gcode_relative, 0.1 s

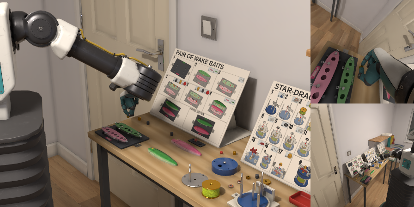R 386 -475 57, 0 -1 -100, 97 22 0, 1, tips 18 34 106, 18 56 108, 7 44 66, -10 41 59, -22 40 53. Base. Camera -1392 -203 837, 91 -20 -38, -22 -98 -2

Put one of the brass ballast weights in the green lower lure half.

G91 G1 X0.0 Y-0.6 Z-0.4 A0.0 B0.0 C0.0 S0.0
M100 (base) -1.0 13.1 0.0
